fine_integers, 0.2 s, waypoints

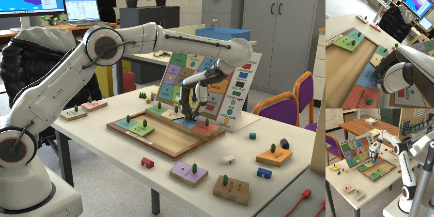R 630 -153 852, -3 8 -100, 3 100 8, 3, tips 21 54 176, 34 78 178, 9 77 178, -15 61 80, -31 60 72. Base. Camera -195 -837 1284, 66 67 -35, 71 -70 -1
63011,-15267,85232,-417,-31059,-1240,290,2120,5356,17620,3410,7833,17801,911,7721,17773,-1475,6131,7971,-3114,5951,7246,0,0,0

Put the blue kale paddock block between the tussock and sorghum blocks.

63013,-15262,85255,-413,-31056,-1239,380,2120,5276,17613,3410,7933,17801,911,7821,17773,-1468,6111,7971,-3032,5922,7298,6,-14,1
